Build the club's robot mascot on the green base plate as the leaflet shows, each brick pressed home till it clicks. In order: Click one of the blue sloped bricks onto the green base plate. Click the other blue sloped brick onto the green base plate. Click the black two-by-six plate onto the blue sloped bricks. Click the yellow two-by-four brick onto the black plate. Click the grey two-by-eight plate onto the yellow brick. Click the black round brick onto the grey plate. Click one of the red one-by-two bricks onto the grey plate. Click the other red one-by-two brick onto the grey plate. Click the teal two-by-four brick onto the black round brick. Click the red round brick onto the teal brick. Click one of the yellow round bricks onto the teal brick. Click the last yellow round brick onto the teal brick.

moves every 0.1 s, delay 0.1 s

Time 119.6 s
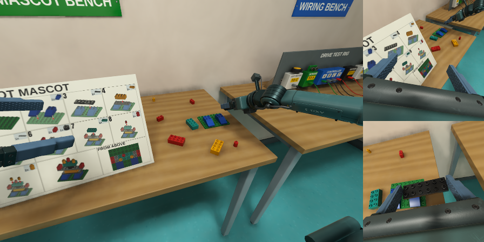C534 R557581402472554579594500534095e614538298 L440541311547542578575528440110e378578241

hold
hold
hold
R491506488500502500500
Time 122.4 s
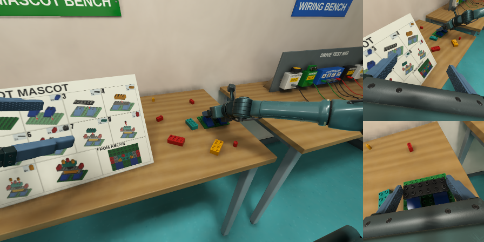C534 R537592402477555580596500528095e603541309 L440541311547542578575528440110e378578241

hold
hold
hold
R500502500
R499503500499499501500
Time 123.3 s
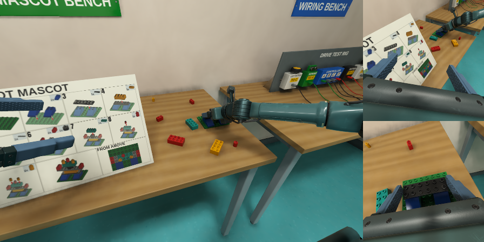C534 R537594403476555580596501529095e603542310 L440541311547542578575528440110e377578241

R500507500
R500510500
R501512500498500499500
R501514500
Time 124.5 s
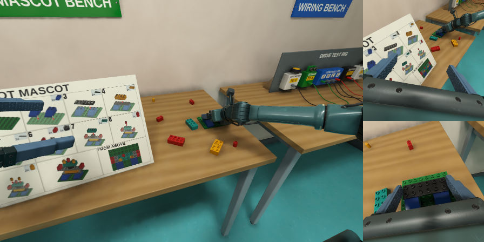C534 R537595403476553581596500529095e603544310 L440541311547542578575528440110e378578241

R501501499498500500509
R500500500
hold
hold
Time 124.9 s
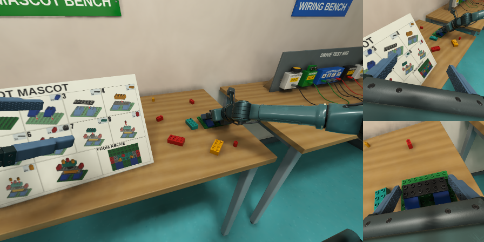C534 R537595403476555580596501529104e603543309 L440541311547542578575528440110e377578241

hold
hold
Re500505499
Re502511498
Re502518497
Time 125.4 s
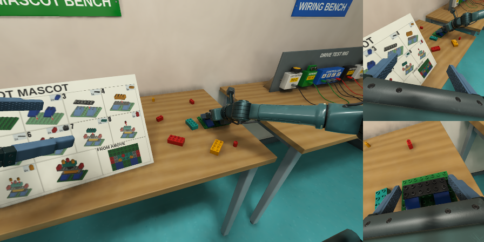C534 R537595403476555580596501529104e603544309 L440541311547542578575528440110e378578241

R500501499e504519495
Re502518496
Re501520496
Re500519496
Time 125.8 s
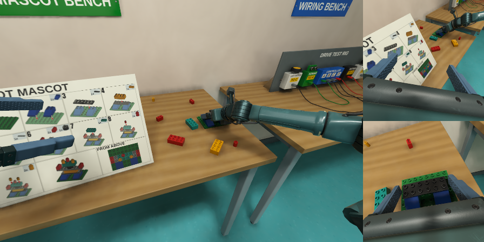C534 R537595402476555580596501528104e604551308 L440541311547542578575528440110e377578241

Re499518497
Re498518497
R499500500499500500500e497519497
Re497520496
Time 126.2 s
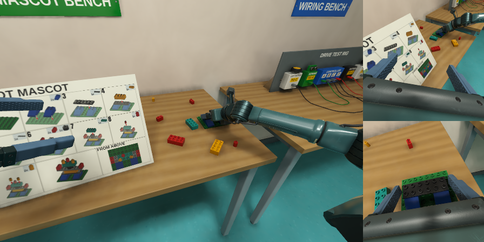C534 R537595402476555580596501528104e604559306 L440541311547542578575528440110e378578241

R500501500e496521496
R500501500e495522495
Re493523495
Re492523495
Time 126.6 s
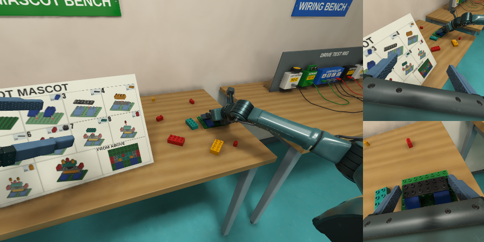C534 R537595402476555580596501528104e602568304 L440541311547542578575528440110e377578241

Re490524495
Re488526494
Re488522495
hold
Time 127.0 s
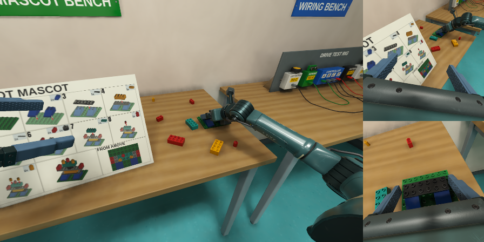C534 R537595403476555580596501528104e598579302 L440541311547542578575528440110e377578241

R500500500
hold
hold
R499489500500499500500
R499479498500498500500
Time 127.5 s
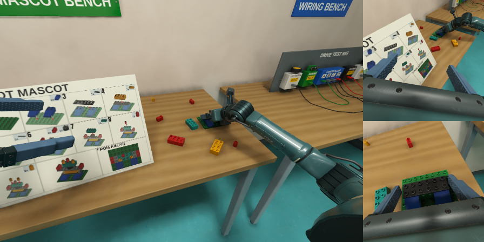C534 R537595403476555580596501528104e596581302 L440541311547542578575528440110e378578241

R499475490499494499500
R499478481497489499487
R501480472495486498500
R502483465495484498500
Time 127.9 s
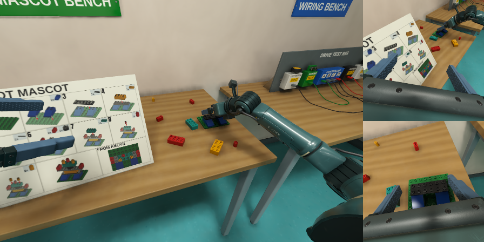C534 R537586398470557577593500536098e600576302 L440541311547542578575528440110e378578241

R502486460495482498500
R503491458495482497500
R503495456495482497500
R502499456495482497500
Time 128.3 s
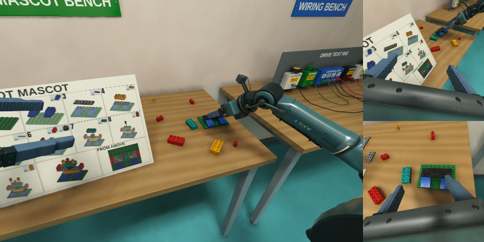C534 R538580382455563563581500558091e611567295 L440541311547542578575528440110e377578241

R502504457496482496500
R501509458496482496500
R500515461496483496500
R499519468497485496500
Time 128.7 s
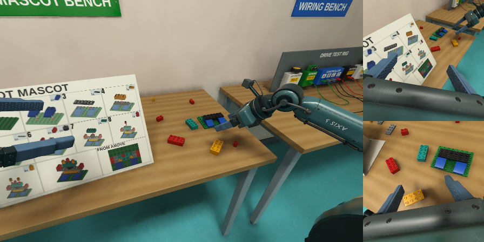C534 R538581363445570546563500577091e620557285 L440541311547542578575528440110e378578241

R498519478498488497500
R498516486498491498500
R498510493499495499500
hold
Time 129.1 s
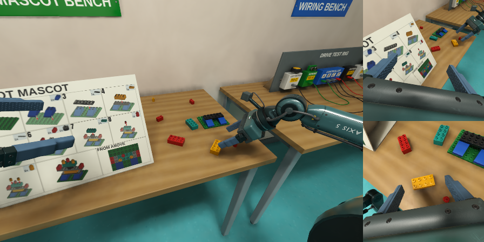C534 R537589353441574533548500588091e623552282 L440541311547542578575528440110e378578241

hold
hold
R493510504
R486520507499501500500
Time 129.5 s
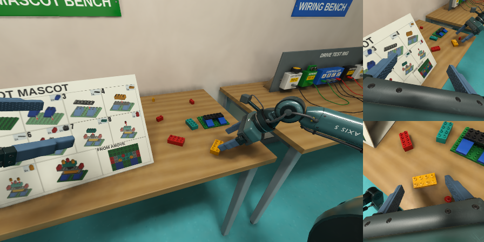C534 R537590353441574532547500588091e623552282 L440541311547542578575528440110e378578241

R486522507
R490517505
R495512502
R498508501
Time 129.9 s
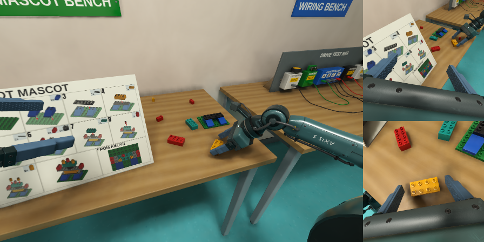C534 R532598355441574531548501588091e619563286 L440541311547542578575528440110e378578241

hold
hold
hold
R501500500500501500460
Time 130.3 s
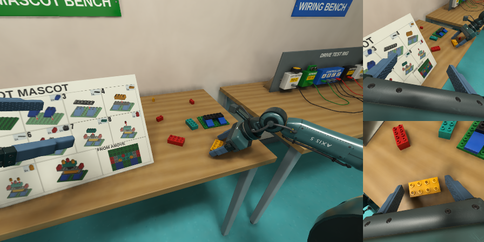C534 R531600355441574532548501588091e618564286 L440541311547542578575528440110e377578241

R501500500500501500460
R500500500500500500460
R500500500500499500460
R500500500500500500460
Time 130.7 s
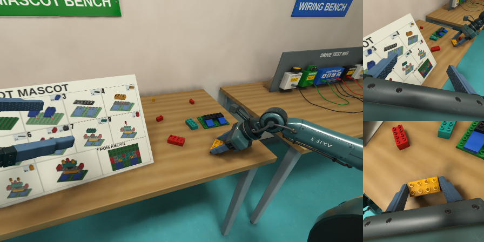C534 R532600355441574532548501588064e618564286 L440541311547542578575528440110e378578241

R500500500500500500490
R500500500500500500490
R500500500500500500490
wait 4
R500489500
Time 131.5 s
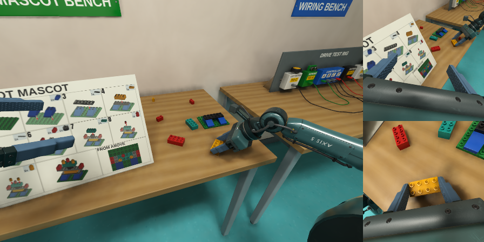C534 R532600355441574532548500588062e618564286 L440541311547542578575528440110e378578241

R500479501500501500500
R501478507500505500500
R503483514500510500500
R504487521500514500500
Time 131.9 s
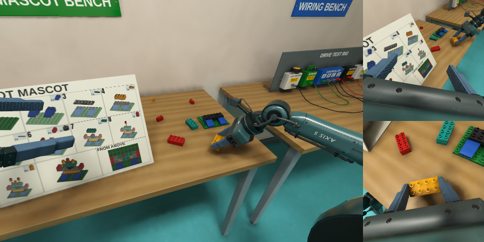C534 R532593356442574534551500586062e618562287 L440541311547542578575528440110e378578241

R505489526500517500500
R505492528500518500500
R506494529501517499500
R507496530501517499500
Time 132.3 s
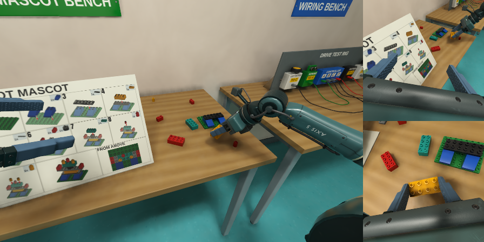C534 R534588367451574546569501572062e614565292 L440541311547542578575528440110e378578241

R507497530500517500500
R506498528500517500500
R506498528500517500500
R506498527500516500500
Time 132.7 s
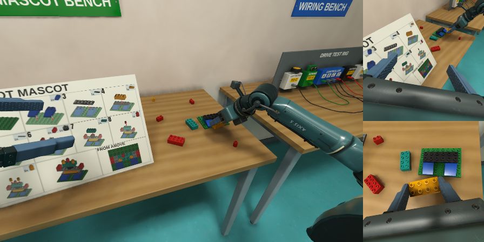C534 R537587379465574557585501552062e607570298 L440541311547542578575528440110e377578241

R506498524500515500500
R505497519501512499500
R504497514501508499500
R502498507500504500500
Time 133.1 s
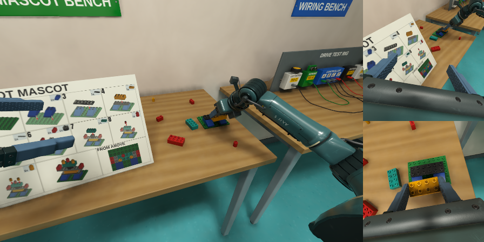C534 R539586390478574563594501533062e600572304 L440541311547542578575528440110e377578241

R501500502500502500500
R500500500
hold
R499500503
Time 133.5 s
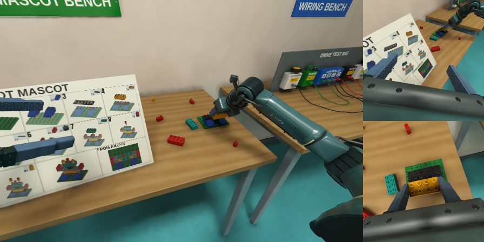C534 R540585392481574564596500529062e599572305 L440541311547542578575528440110e377578241

R496502516
R493504529
R493507527
R496508518500501500500
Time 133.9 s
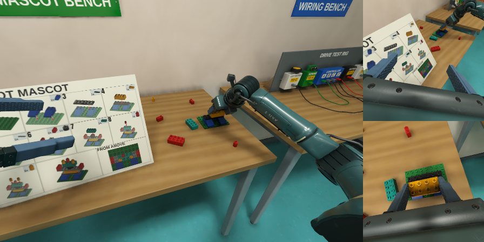C534 R539586398480574564596500529062e594572309 L440541311547542578575528440110e377578241

R498507508
R499505502
R500503500
hold
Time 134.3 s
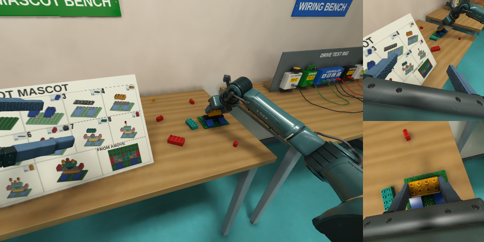C534 R537589403481574564596500528062e591573311 L440541311547542578575528440110e378578241

hold
hold
R500501500
R500503500
R500504500
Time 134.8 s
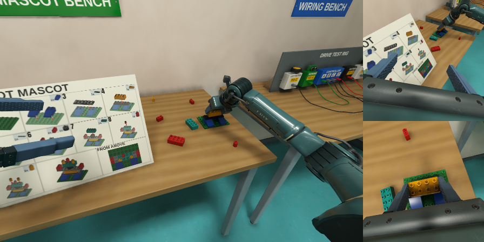C534 R537589403481574564596500528062e591573311 L440541311547542578575528440110e378578241

R500504500
R500504500
R500506500499500500500
R500508500
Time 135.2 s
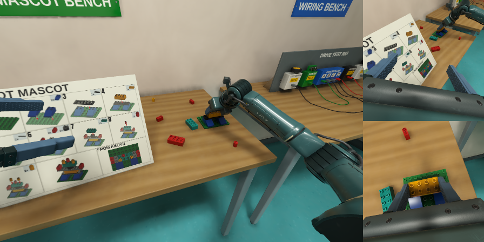C534 R537590403481574564596501528062e591574311 L440541311547542578575528440110e378578241

R500510499
R500512499
R500515499
R500517500497500499500
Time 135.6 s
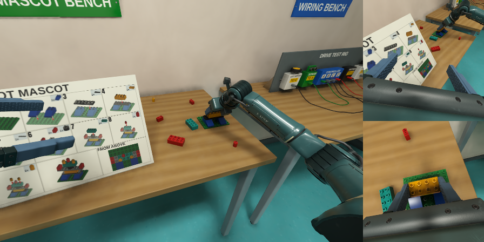C534 R537591403480573565596501528062e591574311 L440541311547542578575528440110e378578241

R500519500
R500521500496500499500
R500520499
R500521499
hold
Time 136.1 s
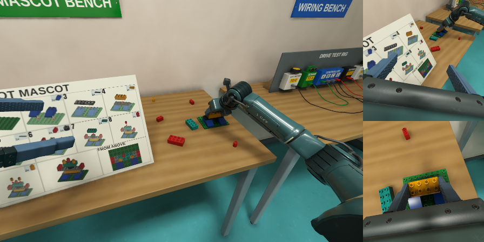C534 R538591404480573565596501528062e591574311 L440541311547542578575528440110e378578241

hold
R500511499
R500502499497500499510
R500500499498499499509
hold
R500498500
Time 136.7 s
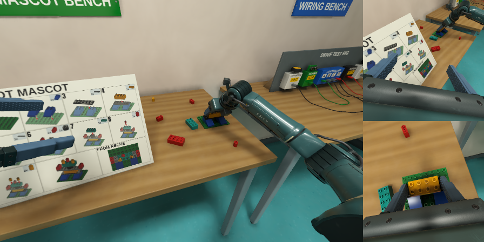C534 R537592403480574564596501529072e591574310 L440541311547542578575528440110e377578241

hold
hold
hold
R500489500
R502479500500501500500
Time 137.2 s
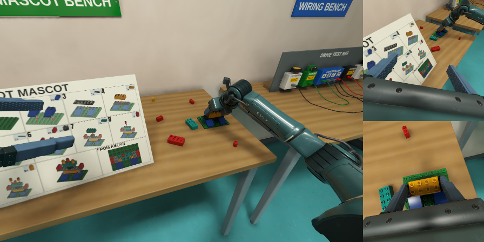C534 R537591403480575564596501529071e591574311 L440541311547542578575528440110e377578241

R511474500498505500500
R524475500496510499487
R537479501495513498500
R546484501494514498500
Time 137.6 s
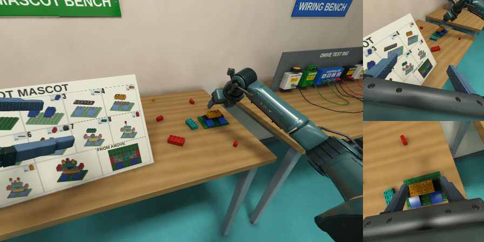C534 R542581403485576563598501522068e591569312 L440541311547542578575528440110e378578241

R550490500494515499500
R551494499494515500500
R548496499494514500500
R544495500494513500500
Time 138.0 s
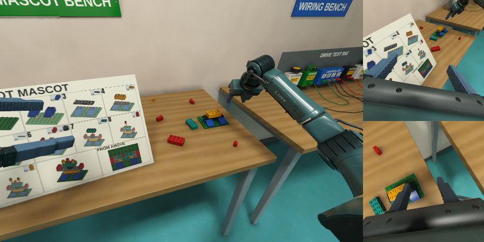C534 R563576403499582557600501500058e596564311 L440541311547542578575528440110e378578241

R535495500496511499500
R525496500497508500500
R513498499498504500500
hold
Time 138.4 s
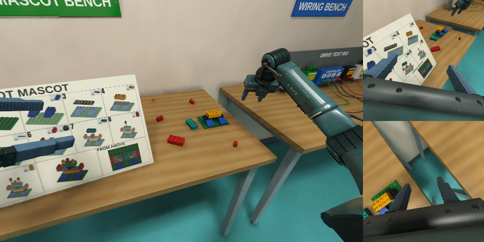C534 R579574402508586551599500484058e598560311 L440541311547542578575528440110e378578241

R500500500
hold
hold
B501498505
B503496515
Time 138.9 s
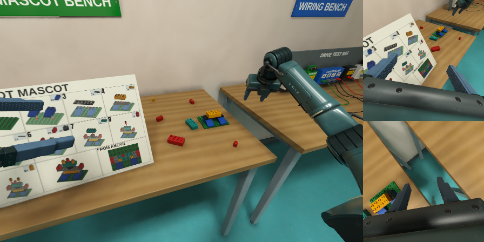C534 R580574402509586550599500483058e598560311 L440541311547542578575528440110e378578241

B506493526
B509491536
B511488546
B513486554
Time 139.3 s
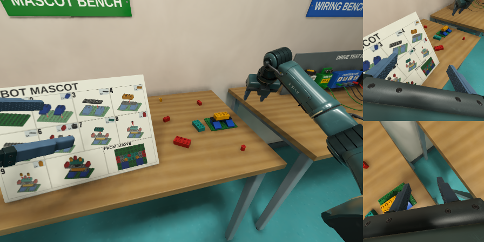C534 R580574402509586551599500483058e598560311 L440541311547542578575528440110e377578241

B515484562
B516483568
B517481573
B519480577
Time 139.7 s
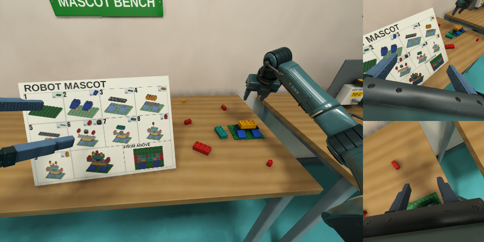C534 R580574402509586550599500483058e598560311 L440541311547542578575528440110e377578241

B520480580
B520480581
B519480580
B518481577
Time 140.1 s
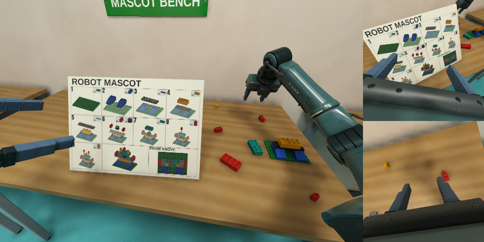C534 R580574402509586550599500483058e598560311 L440541311547542578575528440110e378578241

B518482574
B517483569
B515484563
B513485556
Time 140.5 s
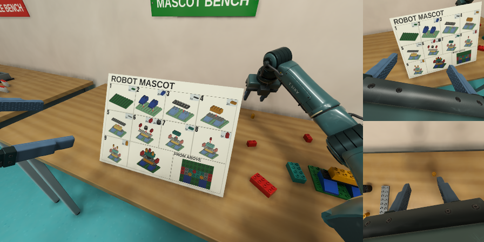C534 R580574402509586550599500483058e598560311 L440541311547542578575528440110e378578241

B511487548
B509490538
B506493527
B504496517
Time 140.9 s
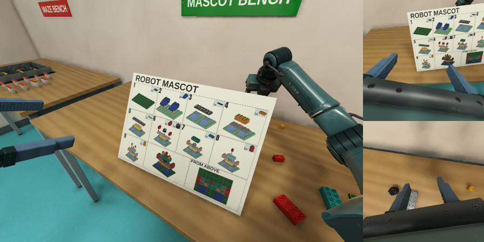C534 R580574402509586550599500483058e598560311 L440541311547542578575528440110e377578241

hold
hold
hold
hold
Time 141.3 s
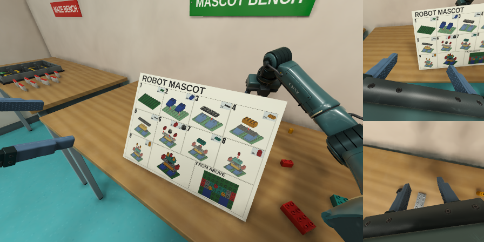C534 R580574402509586550599500483058e598560311 L440541311547542578575528440110e378578241

hold
hold
Re504495498
Re508487497
Re509484497
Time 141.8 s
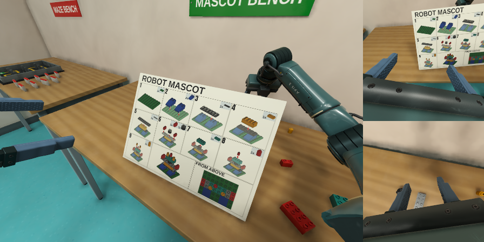C534 R580574402509586550599500483058e599559311 L440541311547542578575528440110e378578241

Re508485497
Re507485497
R501499500e506484498
Re505486498
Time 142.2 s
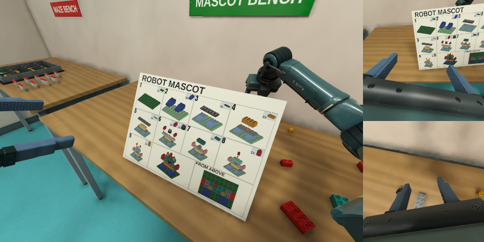C534 R580574402509586550599500483058e602552309 L440541311547542578575528440110e378578241

hold
hold
hold
R500503492499504500500
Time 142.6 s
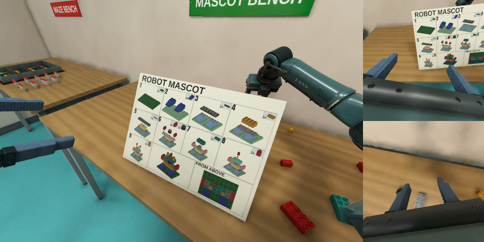C534 R580574402509586550599500483058e603549309 L440541311547542578575528440110e378578241

R498507484497508500500
R489514477495512501500
R478519475494514502500
R472522477494515502500
